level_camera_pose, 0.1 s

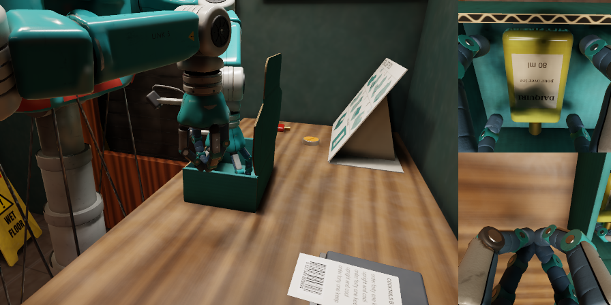R -36 210 500, 2 100 8, 87 -6 48, 3, tips 0 -9 122, 7 0 122, 0 8 123, -7 0 122. L -5 309 644, 0 100 -1, -49 1 87, 102, tips 0 58 123, 58 0 123, 0 -58 123, -58 0 123. Base. Camera 340, 0 35 94, 100 -1 0
R491553375502600508587494548003t500500500i500500500m500500500r500500500 L499577411500600499451501587102t500500500i500500500m500500500r500500500 B500500500

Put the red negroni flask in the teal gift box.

R491552375502600508587494548000t500502499i496500498m500496498r504500498 L499566411500600499451501587103
